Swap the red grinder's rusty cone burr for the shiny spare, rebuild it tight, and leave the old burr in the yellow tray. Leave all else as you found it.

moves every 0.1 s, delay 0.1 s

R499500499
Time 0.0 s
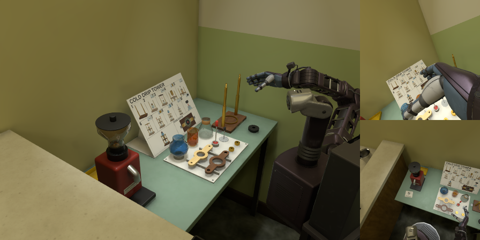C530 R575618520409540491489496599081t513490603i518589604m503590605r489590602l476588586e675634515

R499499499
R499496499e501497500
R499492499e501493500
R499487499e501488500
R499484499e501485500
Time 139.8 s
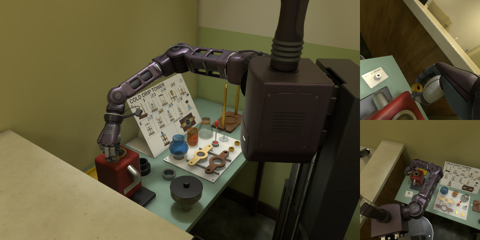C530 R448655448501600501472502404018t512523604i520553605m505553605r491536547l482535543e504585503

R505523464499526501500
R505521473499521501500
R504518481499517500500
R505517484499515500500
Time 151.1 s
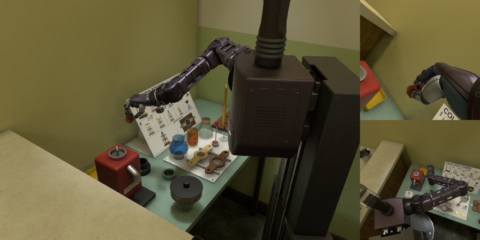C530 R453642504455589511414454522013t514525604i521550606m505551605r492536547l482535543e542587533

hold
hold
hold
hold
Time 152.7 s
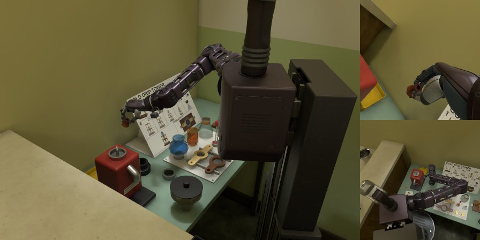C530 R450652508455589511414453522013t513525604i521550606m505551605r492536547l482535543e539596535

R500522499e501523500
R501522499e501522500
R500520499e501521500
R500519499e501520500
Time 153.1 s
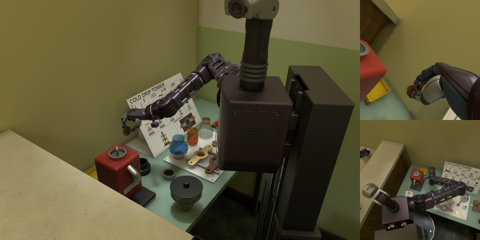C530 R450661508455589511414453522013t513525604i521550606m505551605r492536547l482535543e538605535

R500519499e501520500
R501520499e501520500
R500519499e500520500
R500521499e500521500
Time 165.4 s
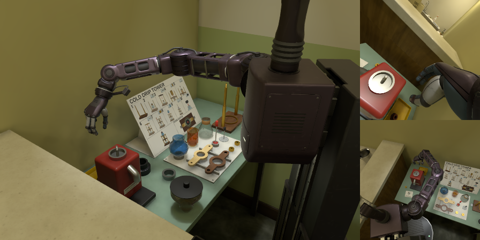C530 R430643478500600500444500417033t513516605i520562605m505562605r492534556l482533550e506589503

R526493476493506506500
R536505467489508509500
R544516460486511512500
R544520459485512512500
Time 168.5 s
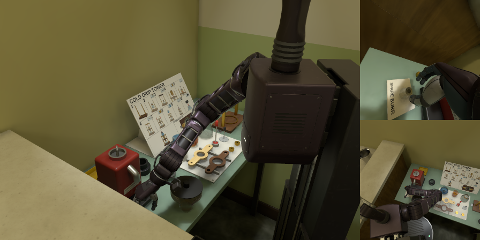C530 R473697433500600500406500465033t513516605i520562605m505562605r492534556l482533550e530632495

hold
hold
R501512498
R501524498
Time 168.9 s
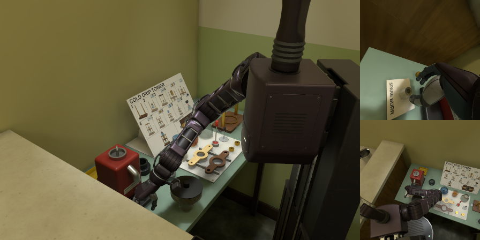C530 R473697433500600500406500465033t513516605i520562605m505562605r492534556l482533550e530632495

R501527498e501508490
R500520498
R500511499
R501505499
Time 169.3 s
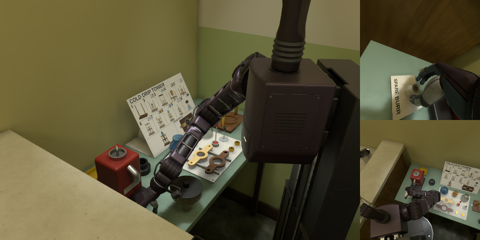C530 R473706432500600500406500465033t513516605i520562605m505562605r492534556l482533550e530635492

hold
hold
Rt500505500i500496500m500495500
hold
Rt500505500i500496500m500495500
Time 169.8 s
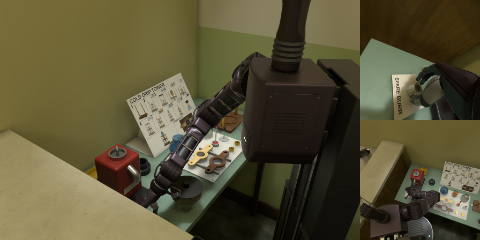C530 R473707432500600500406500465031t513517605i520562605m505561605r492534556l482533550e531636491

Rt500504500i500496500m500495500
Rt500504500i500496500m500495500
Rt500504500i500496500m500495500
Rt500504500i500496500m500495500
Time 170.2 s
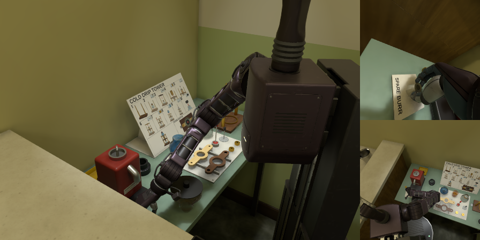C530 R473707432500600500406500465019t513523605i520556605m505554605r492534556l482533550e531636491

Rt499500500i500496500m500497500
Rt500501499i500499500m500499499
Rt500507498m500497498r500500499l500500499
Rt501513497i499498499m500496498r500500497l500500498
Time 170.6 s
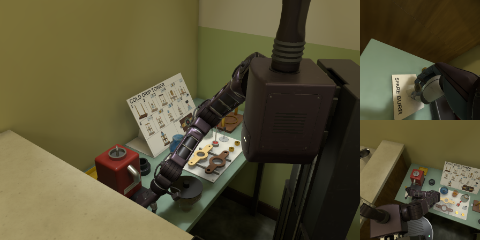C530 R473707432500600500406500465016t513523605i520553605m505551606r492534556l482533550e531636491

Rt501515496i499495498m500494498l501500498
Rt501513496l501500498
R500499499i499494498m499493497r500500498l501500498
R500497499r500500498l500500498
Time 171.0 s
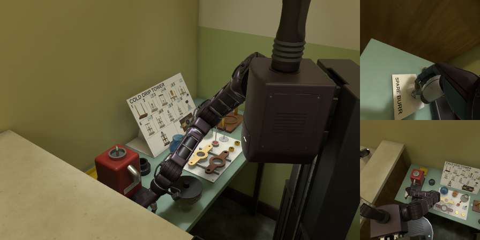C530 R473707432500600500406500465014t513526604i520554605m506552605r492534553l483533548e531636491

R500493499r500500498l500500498
R500488499
R500485499r500500498l500500498
R500484499t500510497i499495499m500494498r500500498
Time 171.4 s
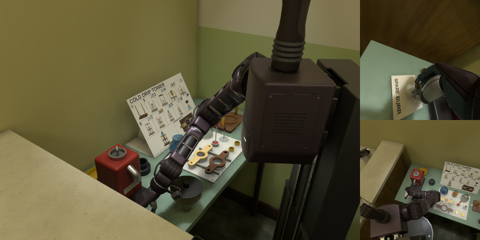C530 R473705432500600500406500465013t513526604i520554605m505551605r492534551l482533546e530635492

R500489500t500511497i499494499r500500498l500501498
Ri499494498m500493497r499501498
hold
Rt500512496l500501499
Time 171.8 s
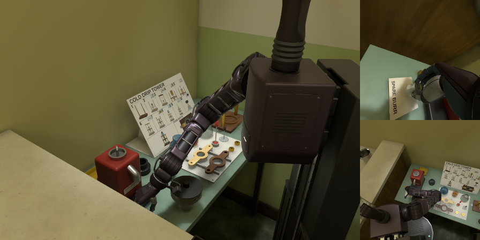C530 R473700433500600500406500465014t513526604i520553605m505551605r492534548l482534543e530633494

hold
R501494499500501500500
R501482499r500501499
R500467499500502500500
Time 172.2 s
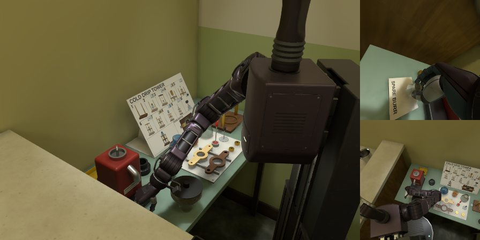C530 R473700432500600500406500465014t513526604i520553605m505551605r491535547l482535543e530633494

R500454499500503500500
R499445500500505500500e490482513
R497440503500506500500e487479513
R492439509500506500500e486476513
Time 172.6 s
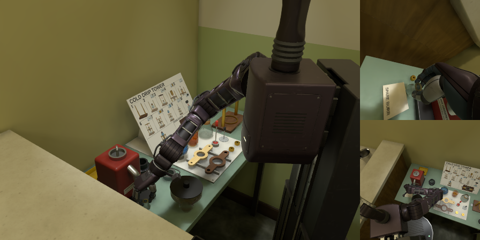C530 R473683433499600500405499470014t513526604i520553605m505551605r491535547l482535543e528628498

R486441517500507499500e488474514
R479447525500507499500e490471516
R473455533500507500500e494470517
R468465540501507500500e498471517
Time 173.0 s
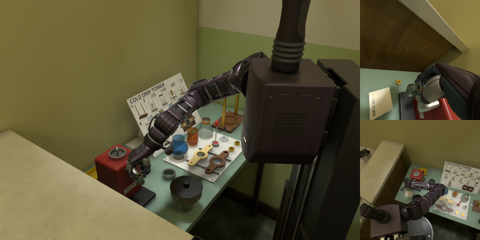C530 R468660439500600500402500479014t513526604i520553605m505551605r491535547l482535543e524618504

R466472544501507500500
R465476544500506500500
R467481542500505500500
R471487536500504501500
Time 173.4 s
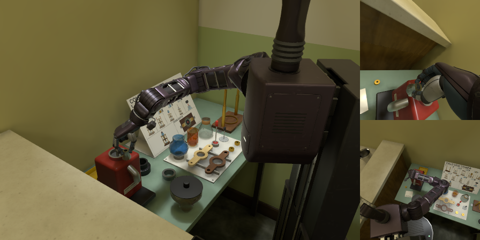C530 R455648456500600500401500487014t513526604i520553605m505551605r491535547l482535543e523608510

R479495526500503501500
R487499515
R494500506
R499500501
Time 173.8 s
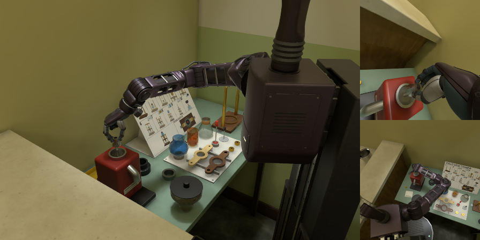C530 R446645468500600499400500492014t513526604i520553605m505551605r491535547l482535543e523605511

hold
hold
R500499499
hold
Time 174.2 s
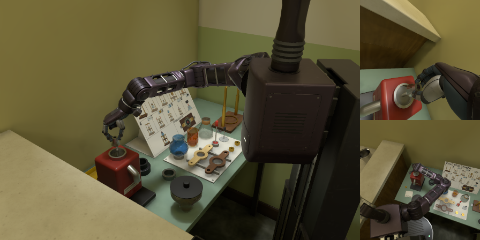C530 R445646469500600500400500492014t513526604i520553605m505551605r491535547l482535543e523605511

R500499499
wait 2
R502500500
R503502500
R503504500
R502505499
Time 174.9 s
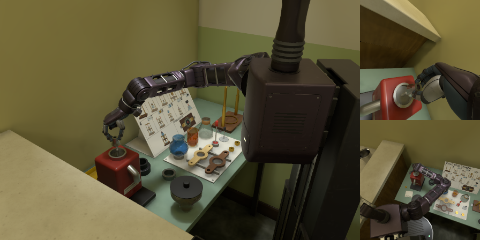C530 R445646469500600500400500492014t513526604i520553605m505551605r491535547l482535543e523605511

R501505499
R501505499
R501505499
R501506499
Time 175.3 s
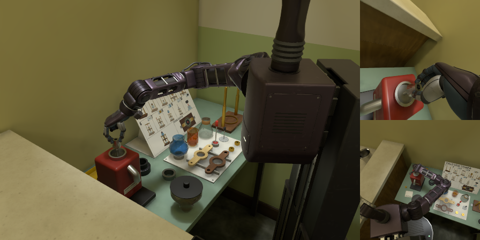C530 R446648469500600500400500492014t513526604i520553605m505551605r491535547l482535543e524606511

R501506499
R501505499
R501505498
R500505498
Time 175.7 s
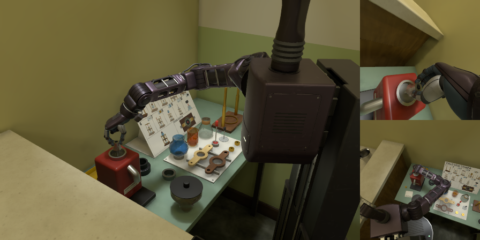C530 R446651469500600500400500492014t513526604i520553605m505551605r491535547l482535543e524607511

R500505499
R501505499
R501505499
R501506499
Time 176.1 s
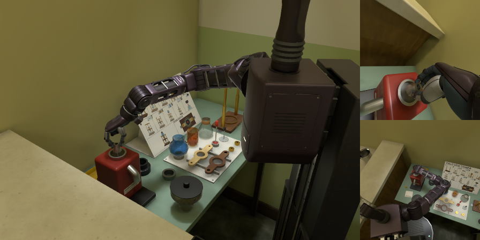C530 R446653469500600500400500492014t513526604i520553605m505551605r491535547l482535543e524608510

R501506499
R501505499
R501505499
R501505499
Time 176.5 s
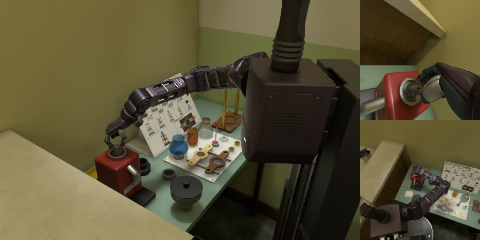C530 R446656469500600500400500492014t513526604i520553605m505551605r491535547l482535543e525609510

R501505499
R501505499
R501504499
R501502499
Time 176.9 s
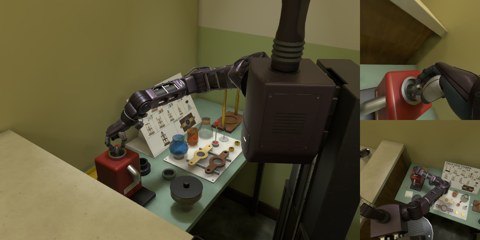C530 R446658469500600500400500492014t513526604i520553605m505551605r491535547l482535543e525610510

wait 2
Rt500506498i500497499m500497499
Rt500499500i500499500m500499500
Rt500498500i500502500m500502500
R501498499t500496500i500504500m500504500
R501491496t500491500i500510500m500511500r500500501l500500501
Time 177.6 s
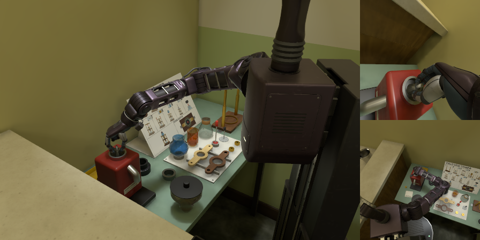C530 R446659469500600500400500492016t513524604i520554605m505552605r491535547l482535543e525610509

R501483491i500509500m500511500r500499503l500498504
R503480477500500502500i500504500m500507500r500499506l500499503
R506483463500500507500r500499505l501498503e492504493
R508492455499501519500l501499504
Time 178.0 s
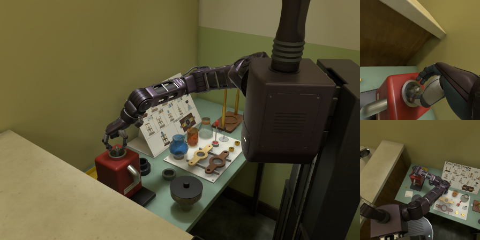C530 R446654466499600500400499492035t513516604i520563605m505563605r492534550l482534545e524609509

R510502454498501531500m501500500r500500502
R511510453496501538500r500500502
R512517453496501538500
R510530454498501526500r500500502l500500501
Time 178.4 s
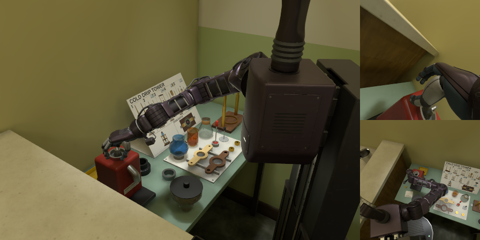C530 R448653448464593498407464493035t513515604i520563605m505564605r492534554l482532549e527621504

R508544458499501512500r500500501e513542460
R504555469500502498500e503528466
R501559481501502489500e497517473
R498555492502502477500e484504482
